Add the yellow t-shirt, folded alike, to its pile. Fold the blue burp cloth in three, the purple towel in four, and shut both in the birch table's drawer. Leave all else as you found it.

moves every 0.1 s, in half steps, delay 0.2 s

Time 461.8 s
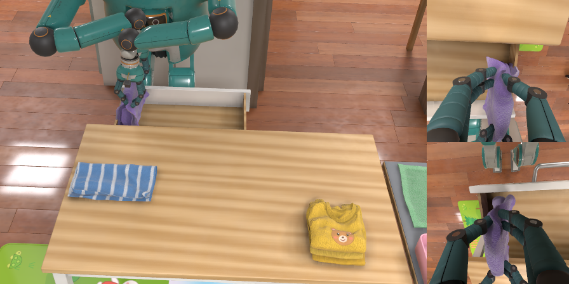C543 R436790645492600501600508495008t500484645i512508646m488510646e371738619 L435791611492599494400493505008t500514646i512490647m488488646e511714610

R494518500500498506500e505496498 L494520500502500507500
R497518501500498504500 L497520501500500506500
R500512500501500503500
L500504500
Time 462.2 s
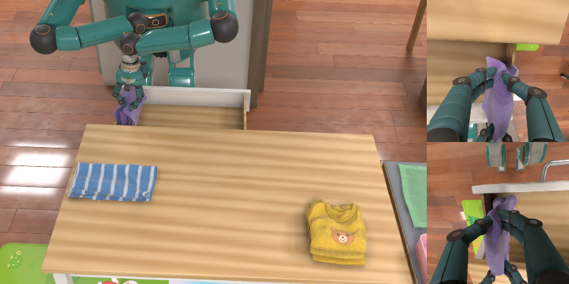C543 R434793645487599500599513496008t500484645i512508646m488510646e372736618 L433795611487599494401488505008t500514646i512490647m488488646e512718610

R500500500
hold
hold
hold
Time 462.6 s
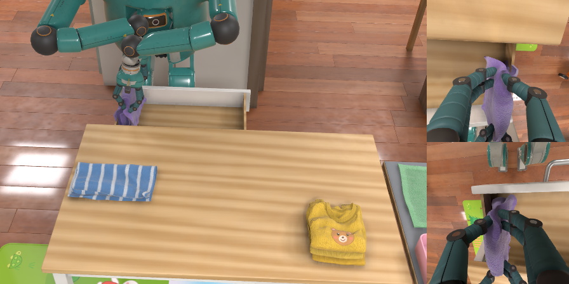C543 R434795645486599501599514496008t500484645i512508646m488510646e372736618 L433797611486599494401486505008t500514646i512490647m488488646e513719610

hold
hold
hold
hold
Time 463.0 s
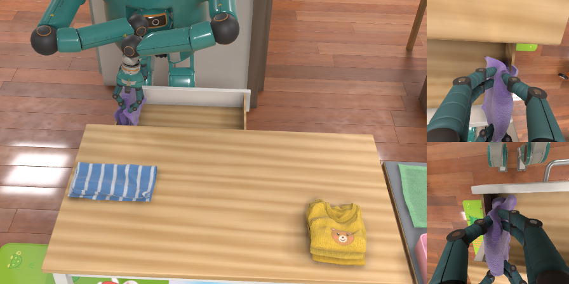C543 R434795645486599501599514496008t500484645i512508646m488510646e372736619 L433797611486599494401486505008t500514646i512490647m488488646e513719610

hold
hold
R509490499 L511490498501500498500
R522482498500500496500 L523480496500500496500
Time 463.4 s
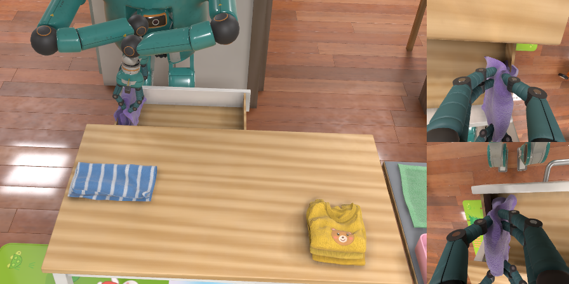C543 R434795645486599501599514496008t500484645i512508646m488510646e372736619 L433797611486599494401486505008t500514646i512490647m488488646e513719610

R534480496498500493500 L532480495498500493500
R538482495499500491500 L538484495501500492500
R550486491500500489500 L552486492502500490500
R564490490500500489500 L564488490500500487500e536472507
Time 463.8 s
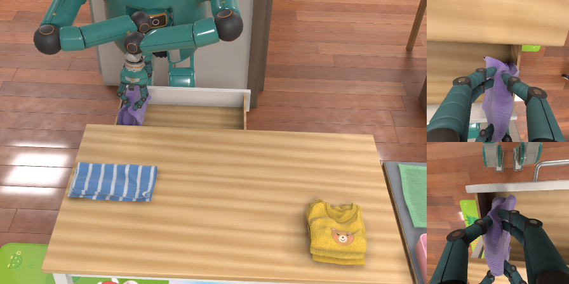C543 R440791644490599500599510496008t500484645i512508646m488510646e375735618 L438793610490599493401490504008t500514646i512490647m488488647e515716610

R579490489500500487500 L580490487501500485500
R588490488499500485500 L588492488501500485500
R588494488499500485500 L586494487501500485500
R583496489499500487500 L582496486501500485500
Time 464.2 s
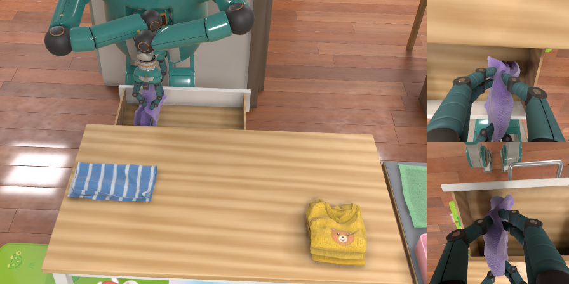C543 R455789642499600501600501496008t500484645i512508647m488510646e384735616 L454791607499600494400499504008t500514646i512490648m488488647e524711612

R577498488498500489500 L577498488502500488500
R574502491500500489500 L574502491502498490500
R571504493499500491500 L569504492501498492500
R569504492498500493500 L570504490501500492500e541488522
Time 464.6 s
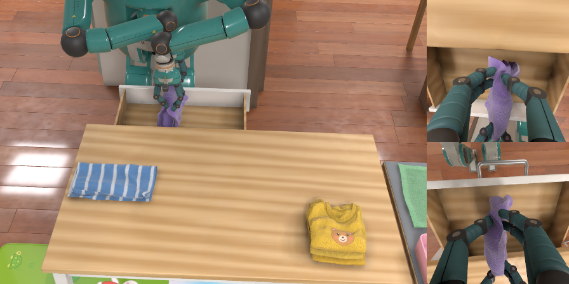C543 R473788639508600500600492496007t500485645i512508647m488510646e396736616 L472790605508600495400508504008t500513646i512490648m488487647e536708616

R562506495498500493500 L563506492501500492500e535490520
R553508496498500493500 L554506493500500494500
R537508497501500492500 L538510495500500494500
R525508497501500492500 L523508496500500494500
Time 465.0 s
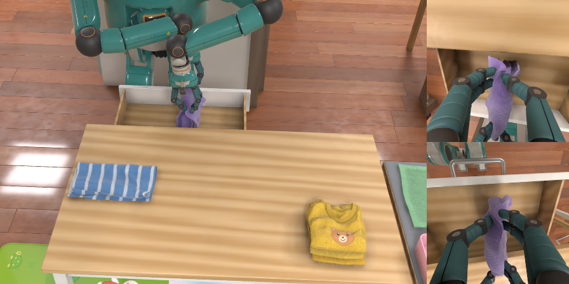C543 R488789638513599500599487496007t500485645i512508647m488510646e407737618 L486791603514599496401514504008t500513646i512490648m488487647e546707620

R503510499498500493500 L503508499501500492500
R485512501498500493500 L485510501501500492500
R467514503501500492500 L468514501498500493500
R459516502501500492500 L460516500498500493500
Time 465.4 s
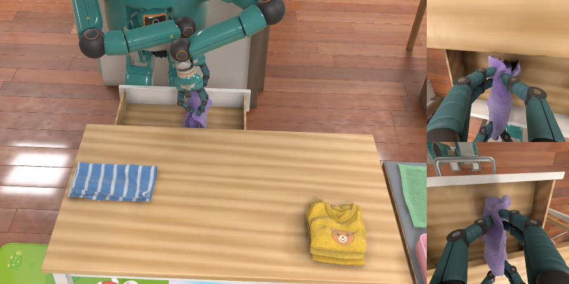C543 R492791637518598499598482496007t500485645i512509647m488511647e409739619 L490793602519598496402519504007t500513645i512490648m488487647e547708621

R456516503500500494500 L455516500500500494500
R456516503500500496500 L457516501500500496500
R458516503e454506498 L459516502499500497500
R463516503501500498500 L461516502499500497500
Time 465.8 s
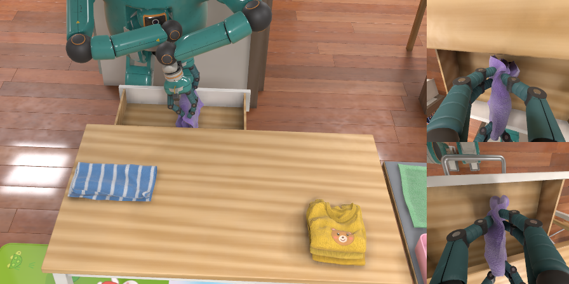C543 R483795637524597499597476496007t500485645i512509647m488511647e399743618 L481797603524597496403524504007t500513645i512490648m488487647e537711616

R464516504 L463516503498500499500
R464516506501500498500 L464516506496500499500
R463516507 L464518506
R463518507 L464518506498500499500e460508492
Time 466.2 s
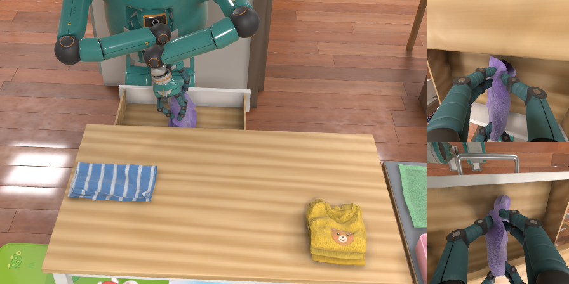C543 R475798638525597499597475496007t500485645i512509647m488511647e389745618 L473800603525597495403525504007t500513645i512490648m488487647e528714612

R466518506 L466518504496500499500
R470516506 L470516506
R482510504 L482510504
L494502500499500502500
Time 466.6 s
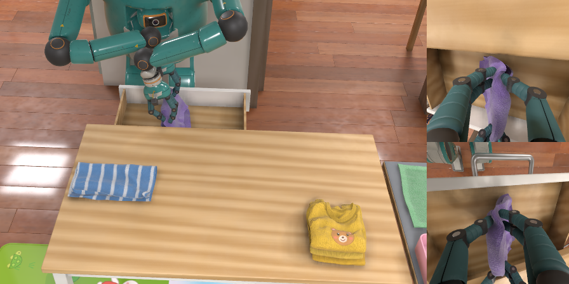C543 R467802639525597499597475496007t500485645i512509647m488511647e381748620 L465804605526596493404527503007t500513645i512490648m488487647e519716610

hold
hold
hold
hold
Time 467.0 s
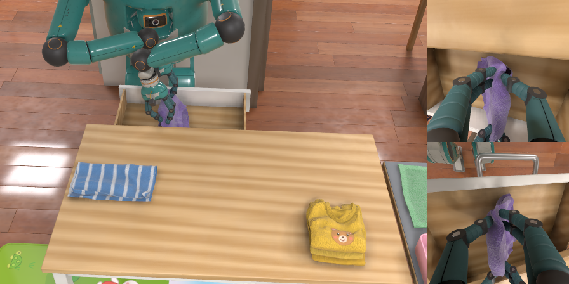C543 R465803640525597499597475496007t500485645i512509647m488511647e378748620 L464805605526596492403526503007t500513645i512490648m488487647e517718610

R488508504 L488508504
R474516507 L474518505497502501500
R467520509 L467522507
R469520508499500502500 L469520508497500501500
R473522509 L472520507497500503500
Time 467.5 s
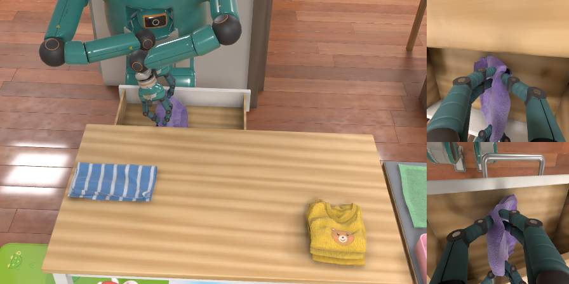C543 R462805641525597499597475496007t500485645i512509647m488511647e375749621 L460807606525596491403525504007t500513645i512490648m488487647e514719610

R473522509501500503500 L474520507497500503500
R474520507501500503500 L476520508497500503500
R476520508500500504500 L474520505499500504500
R476518508 L474520505499500504500
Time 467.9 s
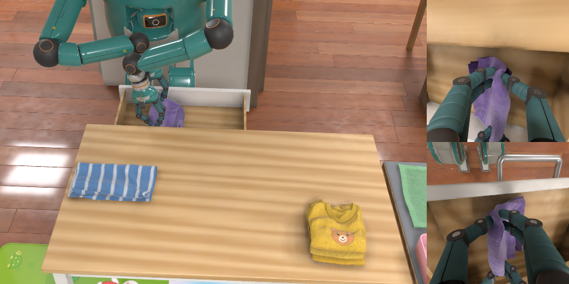C543 R455810642524597499597476496007t500485645i512509647m488511647e370751623 L454812608523597489403524503007t500513645i512490648m488487647e508723610

R476516506499500502500 L476518506
R476516506501498503500 L476516506499502504500
R476516506500500504500 L477516504
R478516507500500504500 L479516505499500504500
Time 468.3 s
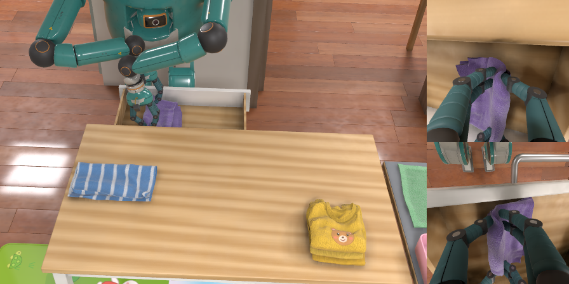C543 R450814644522598499598478496007t500485645i512509647m488511647e366753625 L448816609521597488402522503007t500513645i512490648m488487647e504727610

R479516505500500504500 L479516505499500504500
R479514505 L479514505499500504500
R481512506499500504500 L482512504499500504500
R488508504 L489508502
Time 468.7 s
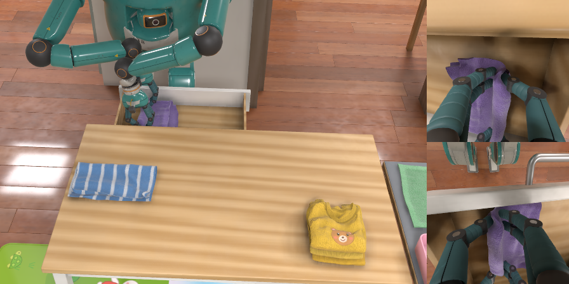C543 R445818645519598500598481496007t500485645i512509647m488510646e362754627 L444819610519597488402519503007t500513645i512490648m488487647e500730611

hold
Lt500492498m500505498
Lt500491496i500509496m500506497
L500502500499500502500t500489496i500511496m500508497
R496504500500500504500 L496506500500500504500t500488495i500512495m500509497
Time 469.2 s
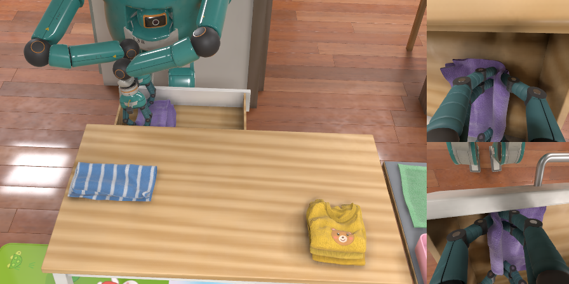C543 R443819645517598499598483496007t500485645i512509647m488510646e360754628 L441821611517598487402518503007t500512646i512490648m488487647e498731611

R492508499502500507500 L492508499502500507500t500487495m500510497
R490510498501500509500 L490510498501502509500
R489510500501500509500 L490510498500502511500
R494506500500500506500 L494506500
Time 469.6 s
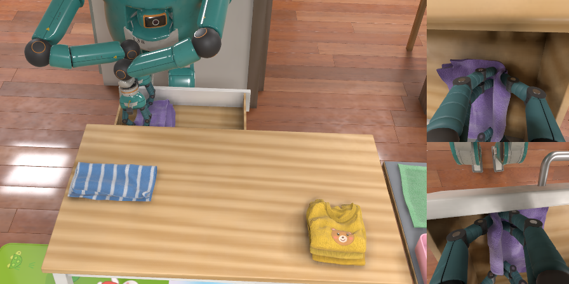C543 R442820645514599500599486496007t500485645i512508647m488510646e361754628 L440822611514598488401514503006t500512646i512490648m488488647e499732611

L496506500
hold
hold
hold
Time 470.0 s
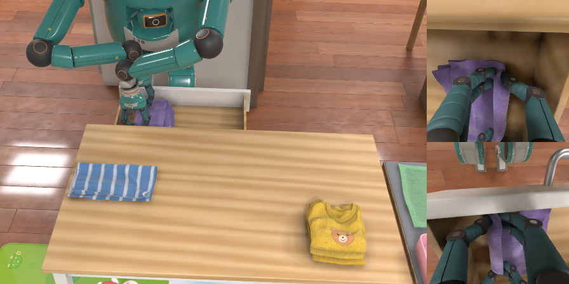C543 R441821645511599499599489496007t500484645i512508647m488510646e362754627 L439822611510599488401511504006t500512646i512490648m488487646e500733611

R496504500500500504500t500511495i500491496m500493497 L496504500500500504500t500489495m500509497
R496502500501500509500t500503498i500500498m500502499e514492490 L496504500501500509500t500498497i500502497m500500498
R496502500501500509500t500490500i500515500m500515501 L496504500500500511500t500513500i500487499m500488500
R496502499501500509500t500484500i500523500m500521501 L496504500500500511500t500520500i500479499m500481501
R496500499500500511500t500483500i500524500m500522501 L496502500501502509500t500521500i500478499m500480501
